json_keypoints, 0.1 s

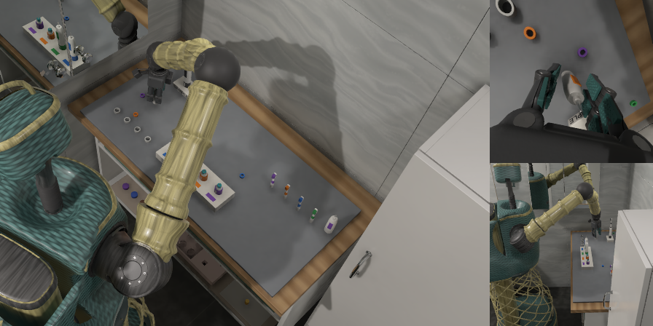R 757 177 65, 11 13 -99, 93 34 15, 46. Base. Camera -406 -568 1688, 54 17 -82, 47 -88 13
{"arm": {"points": [744.1, 161.6, 183.5, 726.2, 165.6, 60.4, 787.8, 188.3, 70.0]}, "base": [0.0, 0.0, 0.000]}

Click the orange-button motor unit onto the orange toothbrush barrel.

{"arm": {"points": [744.3, 161.6, 183.3, 745.0, 172.4, 63.0, 769.4, 181.4, 66.9]}, "base": [0.1, 0.0, 0.000]}
